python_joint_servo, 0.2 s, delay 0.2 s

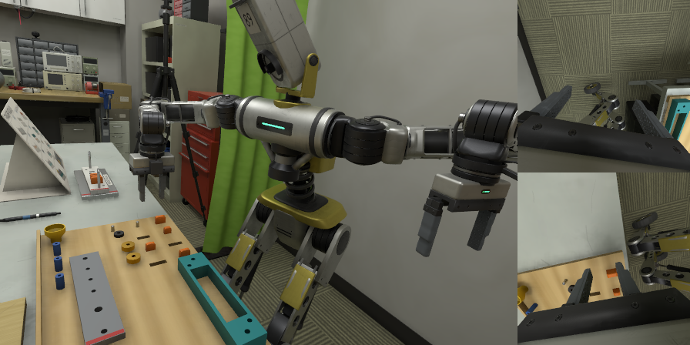R joints 66 71 -71 134 -98 93 -13, 311 -252 87, 0 0 -100, -97 25 0, 43. L joints 81 128 -64 133 -73 99 -113, 169 450 206, 0 0 -100, 86 -51 0, 110. Torso joints 311. Base. Camera 743 481 441, -74 -60 -30, -65 75 11
right.servo_j([1.158, 1.231, -1.240, 2.347, -1.714, 1.624, -0.226])
right.gripper.move(0.043)
left.servo_j([1.406, 2.230, -1.114, 2.314, -1.275, 1.734, -1.970])
left.gripper.move(0.110)
torso.move(0.311)
base.move(0.000, 0.000, 0.000)

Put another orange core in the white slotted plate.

right.servo_j([1.109, 1.081, -1.291, 2.343, -1.817, 1.624, -0.089])
